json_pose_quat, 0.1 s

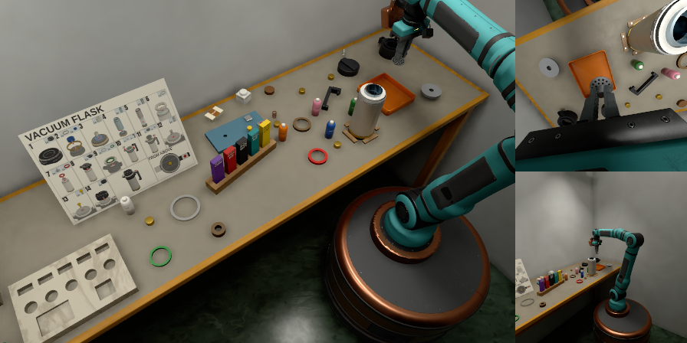R 434 -78 235, 0 -1 -100, -2 100 -1, 11. Camera -294 839 1017, 53 -28 -80, -46 -89 1
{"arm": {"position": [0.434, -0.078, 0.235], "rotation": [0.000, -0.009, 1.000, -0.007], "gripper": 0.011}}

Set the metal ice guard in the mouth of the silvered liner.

{"arm": {"position": [0.408, -0.019, 0.246], "rotation": [-0.002, -0.026, 1.000, -0.001], "gripper": 0.007}}
